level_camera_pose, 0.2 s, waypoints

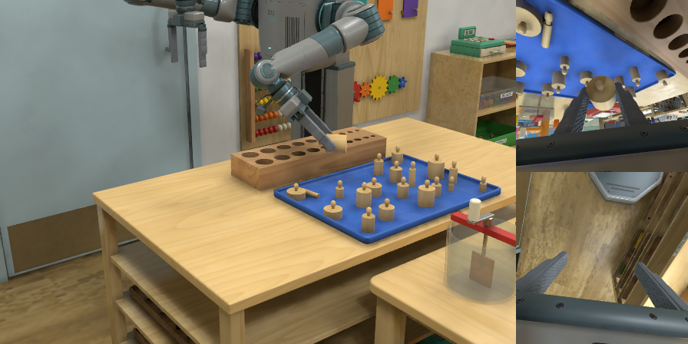R -242 414 2172, 0 100 0, 76 0 -66, 128. L 192 541 1652, 69 71 -14, 20 0 98, 49. Base. Camera 1432, 0 35 94, 100 1 0
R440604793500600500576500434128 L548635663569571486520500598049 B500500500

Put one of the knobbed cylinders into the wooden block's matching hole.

L548635663569571485521500598039
